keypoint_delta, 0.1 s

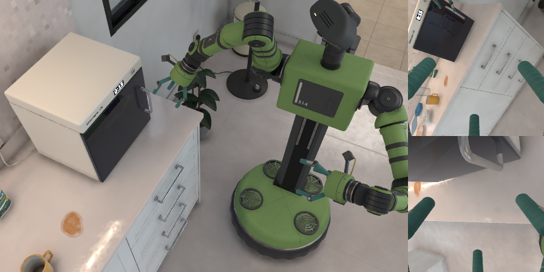R -141 1096 1005, -56 80 -21, 7 30 95, 101. L 309 1024 621, -69 39 60, 72 43 55, 102. Camera 1329, 0 80 60, 100 0 0

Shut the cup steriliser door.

done
